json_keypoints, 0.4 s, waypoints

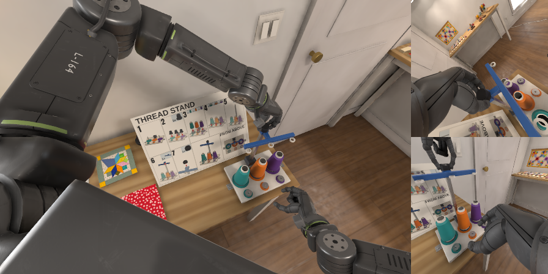R 365 -119 158, 18 63 -76, 96 -27 0, 24, tips 12 13 104, 12 64 105, 5 36 63, -8 34 55, -18 33 50. L 522 -6 267, -1 1 -100, -67 75 1, 22, tips 14 -21 104, 20 -56 105, 4 -55 105, -8 -33 52, -17 -33 46. Base. Head 23 56. Camera 120 26 740, 51 22 -83, 39 -92 0
{"right": {"points": [343.7, -194.1, 249.5, 343.5, -113.2, 158.2, 386.2, -125.1, 158.3], "thumb": [12.3, 13.4, 104.0], "index": [12.4, 64.4, 104.8], "middle": [5.4, 36.3, 62.6], "ring": [-8.2, 33.8, 55.3], "little": [-17.9, 32.9, 50.0]}, "left": {"points": [523.0, -6.5, 387.1, 508.4, 10.0, 267.2, 536.4, -21.3, 266.9], "thumb": [14.0, -21.0, 104.4], "index": [19.8, -56.1, 105.3], "middle": [4.3, -55.0, 105.3], "ring": [-7.8, -33.3, 51.6], "little": [-17.0, -32.9, 46.2]}, "base": [0.0, 0.0, 0.000], "head": [0.400, 0.976]}

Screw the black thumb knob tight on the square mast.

{"right": {"points": [343.7, -193.8, 249.5, 343.4, -112.9, 158.1, 386.3, -124.8, 158.2], "thumb": [12.3, 13.2, 104.0], "index": [12.5, 64.2, 104.8], "middle": [5.4, 36.4, 62.7], "ring": [-8.2, 33.8, 55.5], "little": [-17.7, 32.9, 50.0]}, "left": {"points": [524.6, -4.8, 387.4, 518.7, 7.8, 267.4, 529.6, -17.1, 267.4], "thumb": [14.8, -42.7, 97.2], "index": [18.3, -44.3, 102.0], "middle": [4.4, -44.0, 101.2], "ring": [-8.3, -33.3, 49.0], "little": [-17.3, -33.6, 43.5]}, "base": [0.1, -0.1, 0.000]}
